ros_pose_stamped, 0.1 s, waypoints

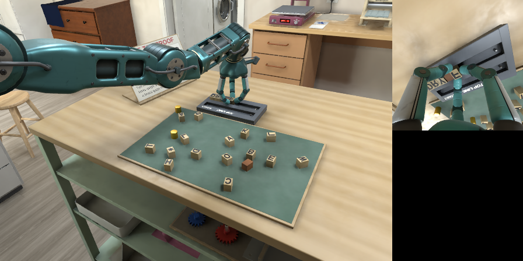R 711 -108 38, 0 0 -100, -87 -49 0, 21, tips 0 -21 152, 12 7 150, -19 11 152. Base. Camera -90 -481 494, 69 46 -55, 52 -85 -6
pose: {position: {x: 0.7112, y: -0.1077, z: 0.0381}, orientation: {x: -0.863, y: 0.505, z: 0.000, w: 0.001}}
gripper: {position: 0.0206}
thumb: {thumb_x: 0.0000, thumb_y: -0.0206, thumb_z: 0.1521}
index: {index_x: 0.0117, index_y: 0.0068, index_z: 0.1502}
middle: {middle_x: -0.0188, middle_y: 0.0109, middle_z: 0.1521}
base: {forward: 0.0000, left: 0.0000, turn_left: 0.000}

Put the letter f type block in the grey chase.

pose: {position: {x: 0.7106, y: -0.1089, z: 0.0366}, orientation: {x: -0.863, y: 0.505, z: 0.003, w: 0.000}}
gripper: {position: 0.0064}
thumb: {thumb_x: 0.0000, thumb_y: -0.0168, thumb_z: 0.1507}
index: {index_x: 0.0110, index_y: 0.0062, index_z: 0.1504}
middle: {middle_x: -0.0140, middle_y: 0.0081, middle_z: 0.1505}
base: {forward: 0.0004, left: 0.0000, turn_left: 0.000}
